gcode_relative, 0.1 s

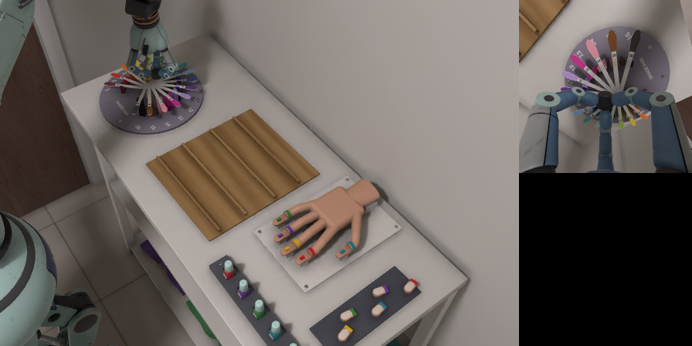R 480 270 908, 0 0 -100, -41 91 0, 22, tips 0 -20 133, 16 9 133, -16 9 132. Base. Camera 70 -758 1829, 37 52 -77, 82 -57 0

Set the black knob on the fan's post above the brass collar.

G91 G1 X-1.3 Y12.7 Z0.1 A-0.2 B0.1 C1.8 S7.1
